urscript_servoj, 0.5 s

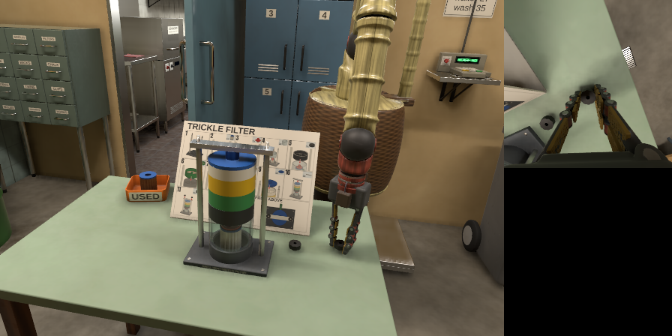R joints 12 34 44 83 -1 19 20, 544 -114 29, -1 0 -100, 53 85 -1, 28. Torso joints 305. Camera 1337 -331 572, -92 -3 -40, -5 100 4
servoj([0.2171, 0.5886, 0.7751, 1.4545, -0.0114, 0.3236, 0.3490])
rq_move(200)
set_torso([0.305])

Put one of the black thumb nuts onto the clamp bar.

servoj([0.2170, 0.5665, 0.7687, 1.4683, -0.0109, 0.3402, 0.3487])
rq_move(218)
